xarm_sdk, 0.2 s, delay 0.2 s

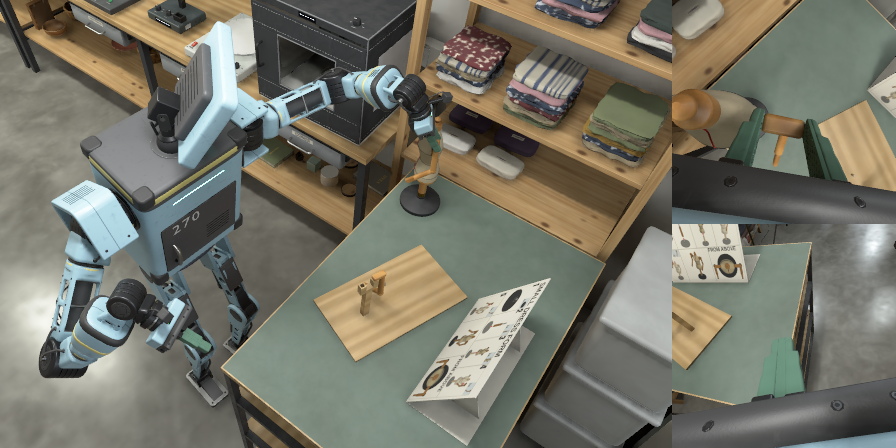R 425 -260 304, 74 34 -58, 41 -91 0, 0. L 436 631 359, 41 30 -86, 60 -80 0, 41. Base. Camera 1035 -536 1534, -40 48 -78, 74 67 3
right.set_servo_cartesian([425.0, -260.3, 304.0, -179.9, -54.4, 24.2])
right.set_gripper_position(0)
left.set_servo_cartesian([436.0, 630.7, 359.4, 180.0, -30.3, 36.6])
left.set_gripper_position(315)
base.move(0.0, 0.0, 0.0)

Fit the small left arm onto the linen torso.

right.set_gripper_position(1)
left.set_servo_cartesian([435.6, 630.7, 341.8, 179.9, -30.4, 36.6])
left.set_gripper_position(240)
base.move(0.0, 0.1, 0.0)
